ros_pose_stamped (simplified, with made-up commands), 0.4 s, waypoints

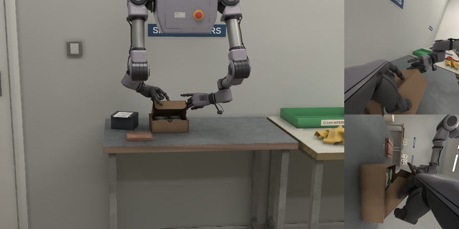R 271 -86 123, 77 41 -49, -34 91 23, 12, tips 15 28 124, 22 65 125, 5 44 74, -11 40 66, -42 114 95. L 218 69 171, -39 -60 -70, -79 60 -8, 32, tips 15 -14 125, 23 -80 126, 5 -44 75, -11 -40 66, -27 -38 60. Base. Camera -2296 384 671, 97 -14 -22, -14 -99 1
right_pose: {position: {x: 0.2707, y: -0.0857, z: 0.1226}, orientation: {x: -0.097, y: 0.859, z: 0.185, w: 0.467}}
right_gripper: {position: 0.0117}
right_thumb: {thumb_x: 0.0145, thumb_y: 0.0276, thumb_z: 0.1240}
right_index: {index_x: 0.0221, index_y: 0.0650, index_z: 0.1251}
right_middle: {middle_x: 0.0050, middle_y: 0.0437, middle_z: 0.0740}
right_ring: {ring_x: -0.0113, ring_y: 0.0404, ring_z: 0.0664}
right_little: {little_x: -0.0423, little_y: 0.1137, little_z: 0.0946}
left_pose: {position: {x: 0.2176, y: 0.0693, z: 0.1706}, orientation: {x: 0.395, y: -0.832, z: 0.204, w: 0.332}}
left_gripper: {position: 0.0322}
left_thumb: {thumb_x: 0.0150, thumb_y: -0.0145, thumb_z: 0.1246}
left_index: {index_x: 0.0234, index_y: -0.0796, index_z: 0.1260}
left_middle: {middle_x: 0.0050, middle_y: -0.0438, middle_z: 0.0745}
left_ring: {ring_x: -0.0113, ring_y: -0.0402, ring_z: 0.0661}
left_little: {little_x: -0.0270, little_y: -0.0376, little_z: 0.0598}
base: {forward: 0.0000, left: 0.0000, turn_left: 0.000}

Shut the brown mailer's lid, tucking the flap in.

right_pose: {position: {x: 0.2712, y: -0.0855, z: 0.1228}, orientation: {x: -0.096, y: 0.859, z: 0.185, w: 0.468}}
right_gripper: {position: 0.0122}
right_thumb: {thumb_x: 0.0146, thumb_y: 0.0277, thumb_z: 0.1240}
right_index: {index_x: 0.0218, index_y: 0.0661, index_z: 0.1253}
right_middle: {middle_x: 0.0050, middle_y: 0.0438, middle_z: 0.0744}
right_ring: {ring_x: -0.0113, ring_y: 0.0404, ring_z: 0.0665}
right_little: {little_x: -0.0431, little_y: 0.1165, little_z: 0.0917}
left_pose: {position: {x: 0.2153, y: 0.0690, z: 0.1671}, orientation: {x: 0.392, y: -0.836, z: 0.209, w: 0.322}}
left_gripper: {position: 0.0311}
left_thumb: {thumb_x: 0.0149, thumb_y: -0.0146, thumb_z: 0.1246}
left_index: {index_x: 0.0234, index_y: -0.0775, index_z: 0.1249}
left_middle: {middle_x: 0.0050, middle_y: -0.0438, middle_z: 0.0746}
left_ring: {ring_x: -0.0115, ring_y: -0.0400, ring_z: 0.0658}
left_little: {little_x: -0.0273, little_y: -0.0375, little_z: 0.0598}
